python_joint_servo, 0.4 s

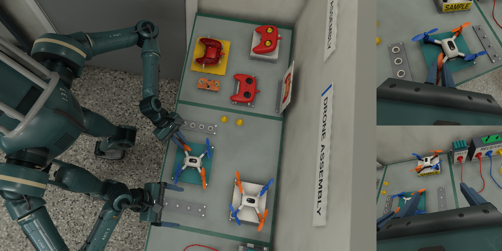R joints 63 49 -49 125 43 -91 -126, 519 -197 198, 74 5 -67, 7 -100 1, 99. L joints 65 39 -80 119 -143 65 54, 487 49 54, 59 -35 -73, -50 -87 0, 12. Torso joints 320. Base. Camera 576 -263 1253, -6 31 -95, 98 18 -1
right.servo_j([1.095, 0.847, -0.857, 2.178, 0.757, -1.585, -2.195])
right.gripper.move(0.099)
left.servo_j([1.141, 0.684, -1.399, 2.079, -2.497, 1.143, 0.943])
left.gripper.move(0.012)
torso.move(0.320)
base.move(0.000, 0.000, 0.000)

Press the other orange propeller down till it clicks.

left.servo_j([1.134, 0.683, -1.402, 2.075, -2.504, 1.138, 0.943])
left.gripper.move(0.000)
